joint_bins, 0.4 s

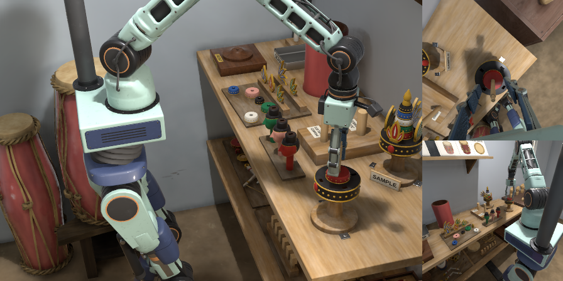R joints 34 41 -8 83 6 56 -7, 478 -359 186, 0 0 -100, -59 -81 0, 64. Torso joints 426. Base. Camera -64 -1462 1045, 17 82 -55, 97 -23 -4

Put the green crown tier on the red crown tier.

110 85 127 181 124 118 142 110 128 128 128 128
